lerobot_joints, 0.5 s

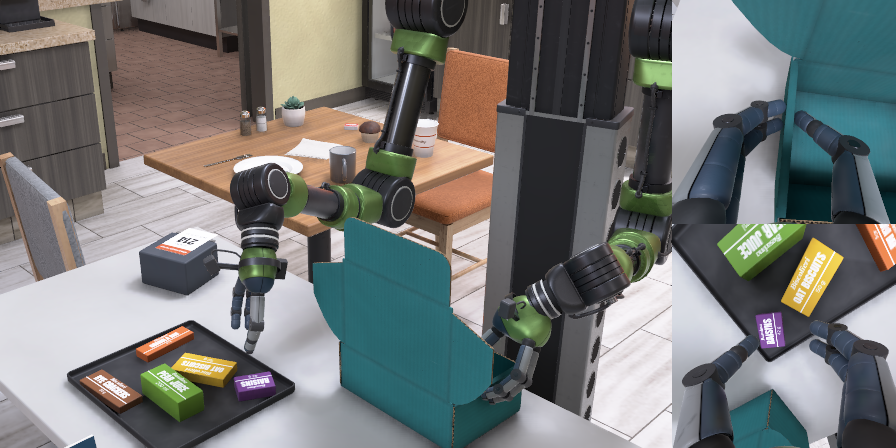R joints 9 14 102 26 -84 126, 612 -270 104, 14 -14 -98, -69 -72 0, 56, tips 0 -37 145, 12 36 147, -12 36 147. L joints 1 -7 115 50 -82 63, 536 120 85, 65 -17 -74, -26 -97 0, 10, tips 0 19 144, 12 -7 146, -12 -8 146. Torso joints 639. Base. Camera 1557 489 825, -78 -48 -40, -52 85 -1
{"right_j1.pos": 8.7, "right_j2.pos": 14.5, "right_j3.pos": 101.8, "right_j4.pos": 25.9, "right_j5.pos": -83.7, "right_j6.pos": 125.7, "right_grip.pos": 44, "right_thumb_x.pos": 0.0, "right_thumb_y.pos": -37.0, "right_thumb_z.pos": 145.5, "right_index_x.pos": 11.5, "right_index_y.pos": 36.1, "right_index_z.pos": 147.1, "right_middle_x.pos": -11.5, "right_middle_y.pos": 36.1, "right_middle_z.pos": 147.1, "left_j1.pos": 1.0, "left_j2.pos": -7.3, "left_j3.pos": 115.0, "left_j4.pos": 49.9, "left_j5.pos": -82.4, "left_j6.pos": 63.0, "left_grip.pos": 8, "left_thumb_x.pos": 0.0, "left_thumb_y.pos": 19.4, "left_thumb_z.pos": 144.4, "left_index_x.pos": 11.5, "left_index_y.pos": -6.9, "left_index_z.pos": 145.7, "left_middle_x.pos": -11.5, "left_middle_y.pos": -7.8, "left_middle_z.pos": 146.0, "t1.pos": 638.5, "forward.pos": 0.0, "left.pos": 0.0, "turn_left.pos": 0.0}

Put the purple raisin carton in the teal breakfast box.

{"right_j1.pos": 6.4, "right_j2.pos": 16.5, "right_j3.pos": 98.6, "right_j4.pos": 25.3, "right_j5.pos": -82.2, "right_j6.pos": 128.4, "right_grip.pos": 45, "right_thumb_x.pos": 0.0, "right_thumb_y.pos": -37.6, "right_thumb_z.pos": 145.6, "right_index_x.pos": 11.5, "right_index_y.pos": 36.5, "right_index_z.pos": 147.1, "right_middle_x.pos": -11.5, "right_middle_y.pos": 36.5, "right_middle_z.pos": 147.1, "left_j1.pos": 8.0, "left_j2.pos": -3.0, "left_j3.pos": 120.1, "left_j4.pos": 52.5, "left_j5.pos": -91.6, "left_j6.pos": 66.0, "left_grip.pos": 36, "left_thumb_x.pos": 0.0, "left_thumb_y.pos": 32.7, "left_thumb_z.pos": 144.8, "left_index_x.pos": 11.5, "left_index_y.pos": -29.2, "left_index_z.pos": 146.7, "left_middle_x.pos": -11.5, "left_middle_y.pos": -29.8, "left_middle_z.pos": 147.0, "t1.pos": 638.5, "forward.pos": 0.0, "left.pos": 0.2, "turn_left.pos": 0.0}
